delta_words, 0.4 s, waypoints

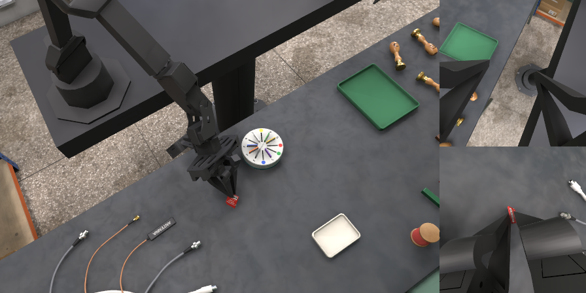R -27 708 256, 27 74 -61, -45 -46 -76, 6. L 295 564 679, -39 79 -47, -70 7 71, 66. Camera 1538, -6 89 46, 100 7 0

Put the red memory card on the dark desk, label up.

R down 10 away 1 tipaway 0 open 10 L right 0 tipaway 0
